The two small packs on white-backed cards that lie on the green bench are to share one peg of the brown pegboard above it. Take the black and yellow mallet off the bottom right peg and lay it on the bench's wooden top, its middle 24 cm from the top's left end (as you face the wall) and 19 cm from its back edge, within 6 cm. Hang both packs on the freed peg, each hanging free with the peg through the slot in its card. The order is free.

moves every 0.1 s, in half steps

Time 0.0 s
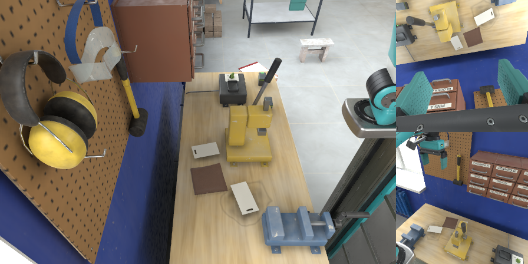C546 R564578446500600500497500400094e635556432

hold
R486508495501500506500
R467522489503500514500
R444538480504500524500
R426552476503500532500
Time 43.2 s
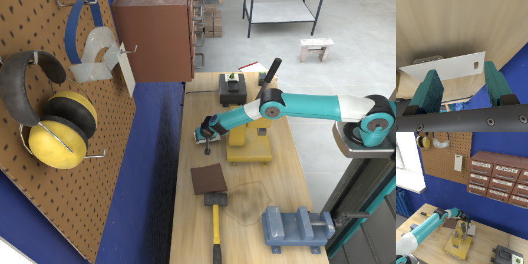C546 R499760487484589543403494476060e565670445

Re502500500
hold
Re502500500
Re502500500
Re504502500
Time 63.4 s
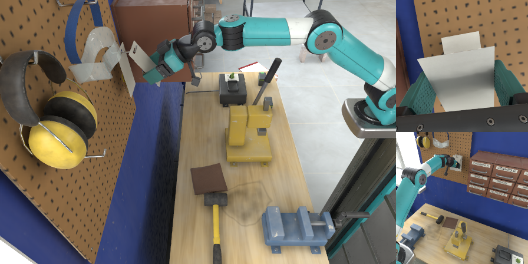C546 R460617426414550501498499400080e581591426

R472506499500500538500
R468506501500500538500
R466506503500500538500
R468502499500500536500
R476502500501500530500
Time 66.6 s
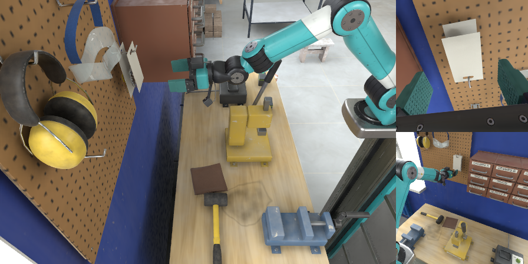C546 R476622425400508502498499400094e593577426

done
